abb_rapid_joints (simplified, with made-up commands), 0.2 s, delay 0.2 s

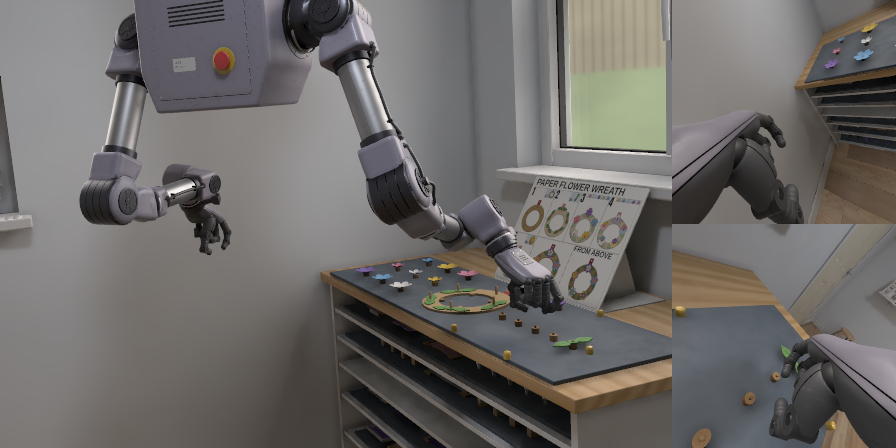R joints -19 22 91 -13 -86 116, 240 -517 59, 0 0 -100, -33 -94 0, 15, tips 15 25 109, 23 67 109, 5 43 74, -11 40 66, -27 38 59. L joints -31 1 126 -6 -58 11, 305 290 154, 0 0 -100, -99 -15 0, 33, tips 15 -14 111, 24 -79 112, 5 -44 74, -11 -40 66, -27 -38 59. Torso joints 654. Base. Camera -1310 -872 519, 88 45 -16, 44 -90 -7
T_ROB_R: MoveAbsJ [-19.2,22.1,90.7,-12.5,-86.1,116.4], v10, fine, tool0;
T_ROB_R: g_MoveTo 15.1;
T_ROB_R: Set_thumb [15.1,25.2,108.5];
T_ROB_R: Set_index [22.8,67.4,109.4];
T_ROB_R: Set_middle [5.0,43.2,73.8];
T_ROB_R: Set_ring [-11.3,40.5,65.6];
T_ROB_R: Set_little [-27.1,37.8,59.1];
T_ROB_L: MoveAbsJ [-31.0,1.2,125.8,-5.5,-58.1,10.8], v10, fine, tool0;
T_ROB_L: g_MoveTo 32.7;
T_ROB_L: Set_thumb [15.3,-13.7,110.6];
T_ROB_L: Set_index [23.8,-79.1,111.9];
T_ROB_L: Set_middle [5.0,-43.6,74.4];
T_ROB_L: Set_ring [-11.3,-40.2,65.8];
T_ROB_L: Set_little [-27.1,-37.8,59.4];
Set_torso [654.4];
Set_base [0.0,0.0,0.0];

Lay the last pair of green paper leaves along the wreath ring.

T_ROB_R: MoveAbsJ [-18.5,28.8,87.1,-0.1,-91.9,130.0], v300, fine, tool0;
T_ROB_R: g_MoveTo 14.7;
T_ROB_R: Set_thumb [15.1,25.0,108.5];
T_ROB_R: Set_index [22.7,67.3,110.1];
T_ROB_R: Set_middle [5.0,43.4,73.5];
T_ROB_R: Set_ring [-11.6,41.0,65.3];
T_ROB_R: Set_little [-27.5,38.1,58.6];
T_ROB_L: MoveAbsJ [-31.0,1.2,125.8,-5.6,-58.1,10.8], v10, fine, tool0;
T_ROB_L: g_MoveTo 32.9;
T_ROB_L: Set_thumb [15.4,-13.5,110.6];
T_ROB_L: Set_index [23.4,-79.3,112.0];
T_ROB_L: Set_middle [5.0,-43.6,74.8];
T_ROB_L: Set_ring [-11.3,-40.2,65.9];
T_ROB_L: Set_little [-27.1,-37.7,58.8];
Set_base [-0.1,-0.1,0.0];
